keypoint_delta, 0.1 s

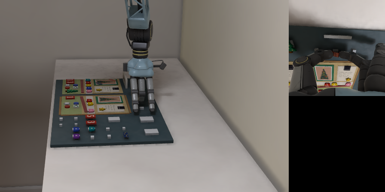R -1 665 1760, 1 100 -3, 15 -3 -99, 16, tips 0 -23 157, 30 118 163, 0 17 159, -30 116 164. Camera 1542, 1 34 94, 100 -3 0

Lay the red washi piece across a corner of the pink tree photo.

R496486503499500495500500504t500500499i500503498m500499499r500503498
